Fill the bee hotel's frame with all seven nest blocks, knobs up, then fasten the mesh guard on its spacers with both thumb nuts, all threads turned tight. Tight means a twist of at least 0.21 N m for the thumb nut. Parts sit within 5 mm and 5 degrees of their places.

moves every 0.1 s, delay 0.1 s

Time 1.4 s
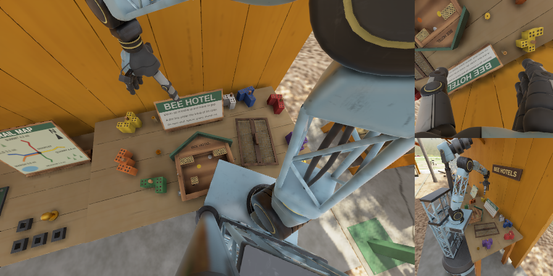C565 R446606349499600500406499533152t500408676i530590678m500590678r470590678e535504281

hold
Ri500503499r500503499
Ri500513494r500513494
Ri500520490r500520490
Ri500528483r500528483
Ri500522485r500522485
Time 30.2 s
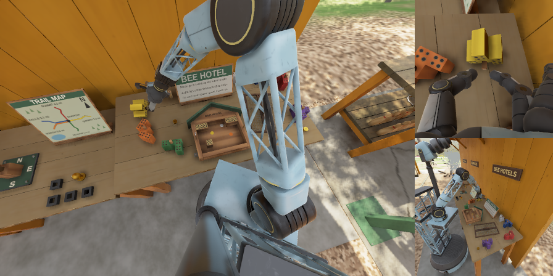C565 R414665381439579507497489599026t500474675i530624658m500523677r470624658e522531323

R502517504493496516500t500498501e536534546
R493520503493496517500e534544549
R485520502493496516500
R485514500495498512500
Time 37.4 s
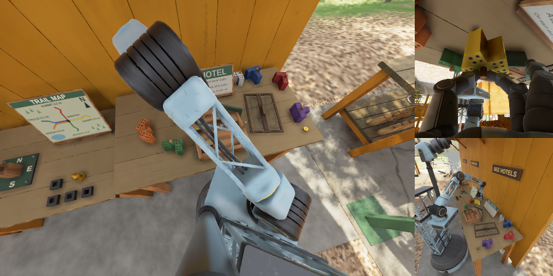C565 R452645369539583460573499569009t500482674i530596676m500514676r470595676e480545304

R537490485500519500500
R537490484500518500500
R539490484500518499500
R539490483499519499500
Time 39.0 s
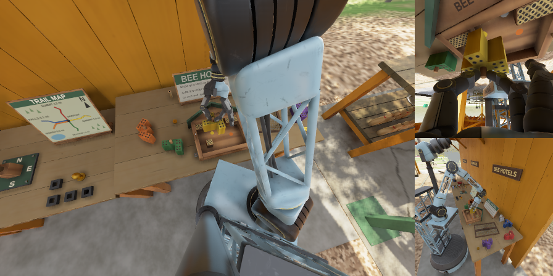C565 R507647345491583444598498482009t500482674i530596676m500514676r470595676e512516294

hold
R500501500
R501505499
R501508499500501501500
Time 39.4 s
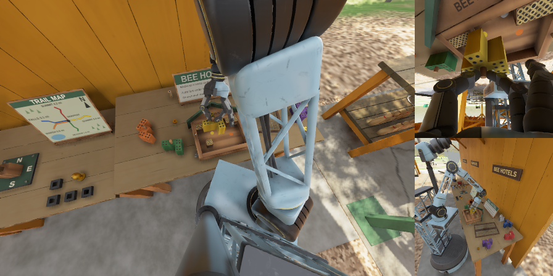C565 R507647345491583444598498482009t500482674i530596676m500514676r470595676e512517295

R501510499e495504504
R501512499e493505505
R500516499e493507507
R500519500e493508509
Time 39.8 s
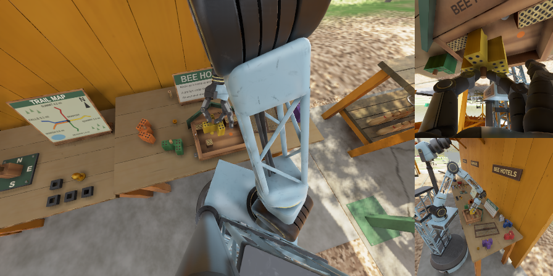C565 R507653345490582444598499481009t500482674i530596676m500514676r470595676e510519298

R500522500e491510511
R500520500
R500514500
R501506500
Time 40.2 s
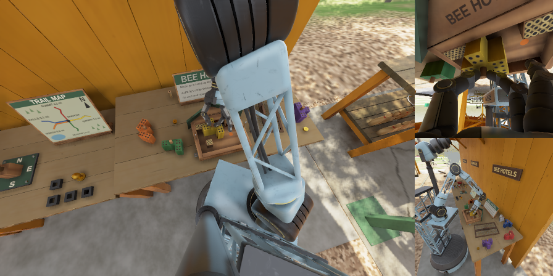C565 R507662345490582444598499481009t500482674i530596676m500514676r470595676e506523302

hold
R500500501501500500500
hold
Rt500521491i500499500m500467482
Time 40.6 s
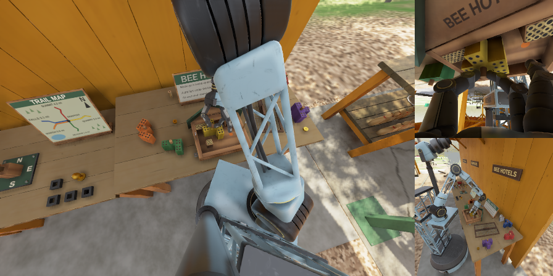C565 R507662345490583445598499481009t500482674i530596676m500514676r470595676e506523302

Rt500510496m500483493
Rt500499500i500501500m500499500
Ri500501500m500501500
hold
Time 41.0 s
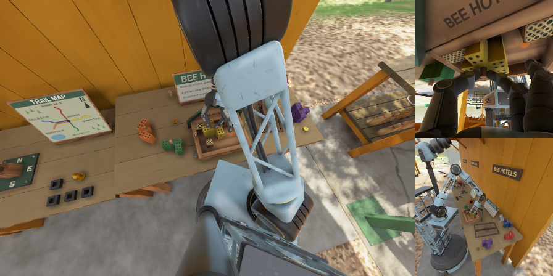C565 R507662345490583445598499481013t500480675i530596676m500516677r470595676e506523302

Rt500500499m500500499
Rm500498499
R501493500t500497500m500502500
R501482500t500493500i500510494m500507500r500511494
R500481499t500492501i500517490m500510501r500517491
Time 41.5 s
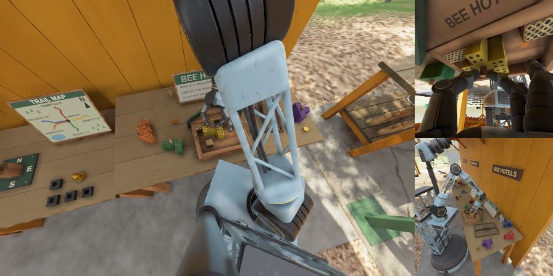C565 R507660345490583445598499481016t500479674i530596676m500517677r470595676e507523301

R500490499t500495501i500522486m500507501r500517490
Ri500518488r500516490
Ri500512491r500513490
Ri500507494r500511492
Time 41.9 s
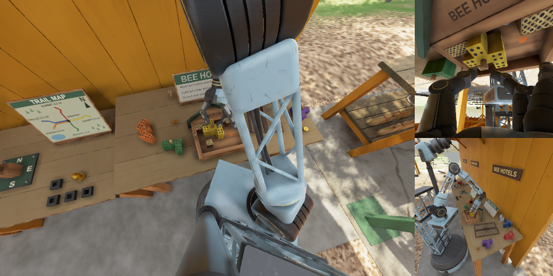C565 R507657345490583445598499481030t500472675i530621660m500525678r470618663e509520299

R492496500501498500500
R480490500503495499500r500504497
R464488498506490499500i500503497
R451491498509487499500
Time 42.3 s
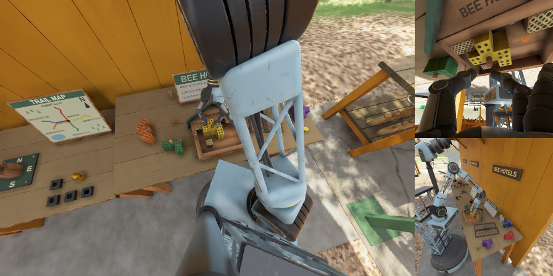C565 R501654345493584447599499486030t500472675i530622660m500525678r470625657e508519296

R444496498510485499500i500504496e481498474
R443499498511484499500e479501476
R443500498511484500500e481502478
R444500498510485501500e482503481
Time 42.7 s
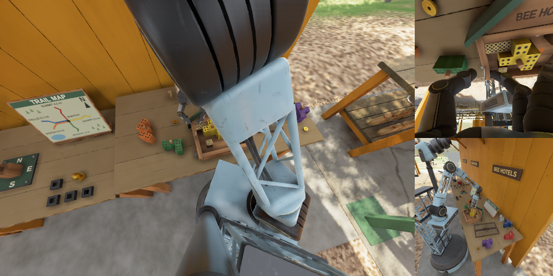C565 R478653344505591460600498509030t500472675i530622660m500525678r470625657e502518286

R444501498510485502500i500503497
R443502498511485502500
R444501498511485503500
R444501498510485503500
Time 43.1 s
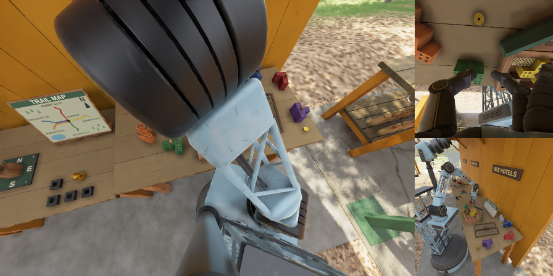C565 R451653343511597478594497533030t500472675i530621660m500525678r470625657e492521277

R445502499510485504500
R445503498510485505500i500503497e482509485
R446505498510485505500
R446509498509485505500
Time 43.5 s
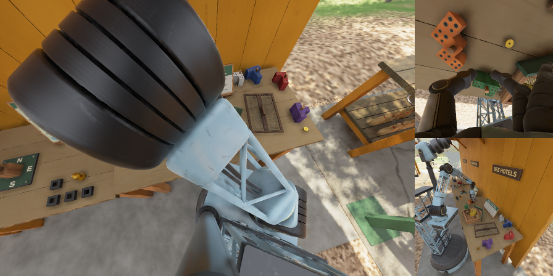C565 R427654343509599494585496553030t500472675i530620661m500525678r470625657e484525271

R455516499507487505500i500503497
R468522500506491504500
R483518500504495503500i500503497
R494509500i500503497
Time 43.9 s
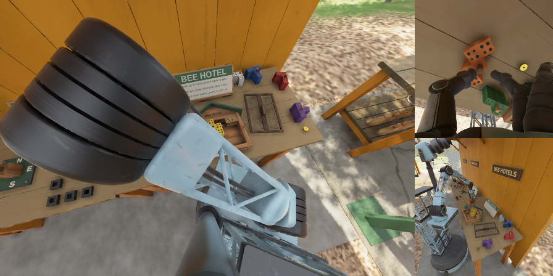C565 R412662342505600503576494565030t500472675i530619662m500525678r470625657e477530270

Ri500503497
Ri500507494
hold
Ri500508493
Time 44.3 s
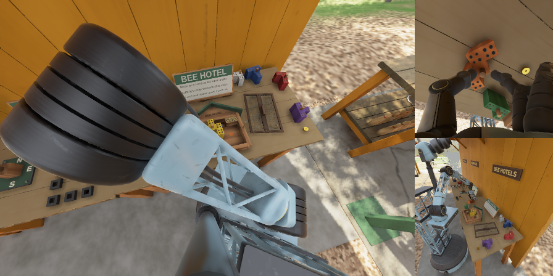C565 R412662342504600504576495564030t500472675i530622660m500525678r470625657e477530270

Ri500503497
R501499500
R502499500
hold
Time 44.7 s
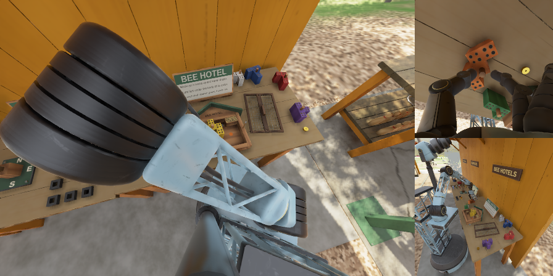C565 R412662342504600504576495564030t500472675i530624657m500525678r470625657e477530270

hold
hold
R500503498t500501500m500499500
R499506496m500497500
R499506497t500510497i500495504m500485495r500497502
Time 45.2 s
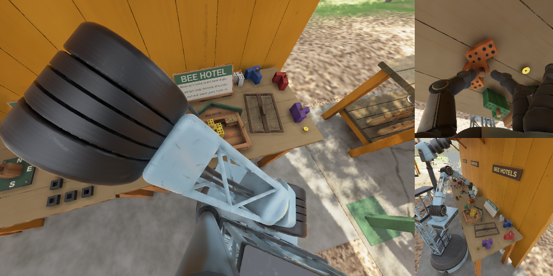C565 R412663342504600503576495564029t500473675i530625657m500525678r470625657e477530270

R500503499t500502500i500501500m500499500r500500499
R501501500500500501500i500501499m500500501r500501499
Rt500506499i500497503m500491498r500501499
Rt500515495i500493506m500477491r500498501
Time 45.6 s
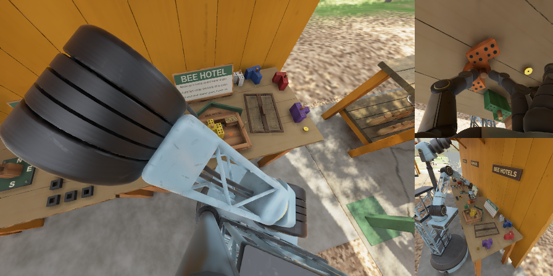C565 R412665341503600503576495564021t500476675i530624657m500520677r470620661e476531270

Rt500499501i500501499m500502501r500504496
Rt500501500i500503497m500499500r500506495
Rt500510496i500499501m500484493r500505496
Rt500521491i500492506m500469484r500499501
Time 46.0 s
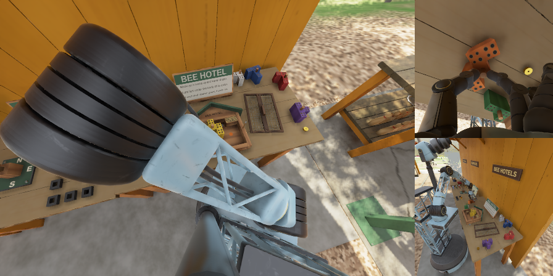C565 R412664341503600503576495564014t500479675i530623658m500516676r470620661e477530270

R500498500t500522490i500492506m500467483r500493506
R500490500t500523490i500492506m500468483r500490507
R500481500i500492505m500468483r500492506
R501474500i500492505r500493505
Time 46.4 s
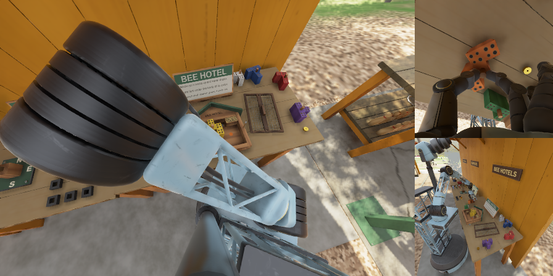C565 R412661341503600504576495564009t500481674i530612666m500513676r470612667e478529269

R501472500i500492505r500492505
R500480500i500492505r500495503
Ri500492505r500497502
Ri500491504r500496502
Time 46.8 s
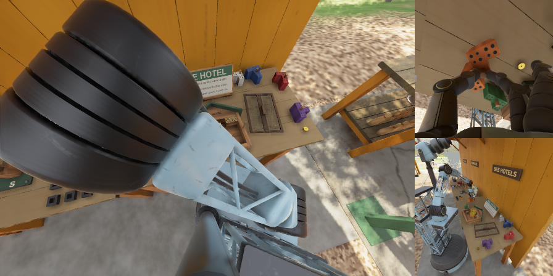C565 R412653341503600504576496564009t500481674i530604672m500513676r470605672e481526268

Ri500493504r500496502
Ri500495502r500498501
Rr500497501
Re505498508
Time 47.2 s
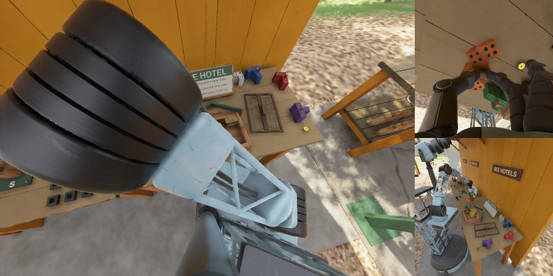C565 R412653341503600503576495564009t500481674i530595676m500513676r470602673e481526268

Re509496513
Rr500496502e510496514
Re509497513
Re508497512
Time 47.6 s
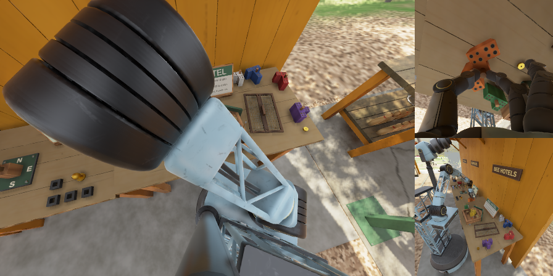C565 R412653341503600504576495564009t500481674i530595676m500513676r470597675e485525273

Re509497512
R508492504500502500500e515493512
R519484509500505500500
R533480515500509501500
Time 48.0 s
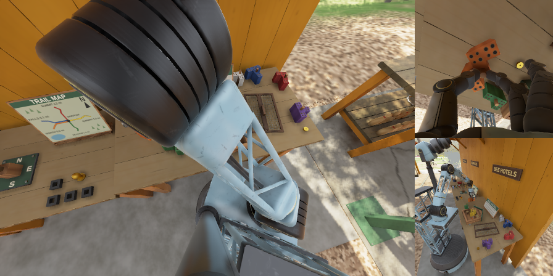C565 R416650343504600504579495562009t500481674i530595676m500513676r470596676e490522277

R543483520500512501500
R549487523499514500500
R550488524499515500500
R551489520500515500500
